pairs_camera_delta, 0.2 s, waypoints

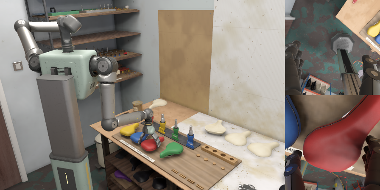R 49 362 1818, 4 98 22, 95 3 -30, 126, tips 0 -78 144, 23 76 146, 0 76 146, -23 76 145. L -571 -244 1958, 5 93 36, 96 6 -29, 126, tips 0 76 145, 23 -74 147, 0 -74 147, -23 -74 147. Base. Camera 1059, -5 -93 -36

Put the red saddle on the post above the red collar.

R: position x=+0 y=+5 z=+1 rotation rx=-0.1 ry=+0.0 rz=-0.2 thumb thumb_x=+0 thumb_y=+4 thumb_z=+1 index index_x=+0 index_y=-5 index_z=+1 middle middle_x=+0 middle_y=-3 middle_z=+1 ring ring_x=+0 ring_y=-3 ring_z=+1 | L: position x=+0 y=+0 z=+0 rotation rx=+0.1 ry=+0.0 rz=+0.0 | base forward=+0 left=+0 turn_left=+0.0
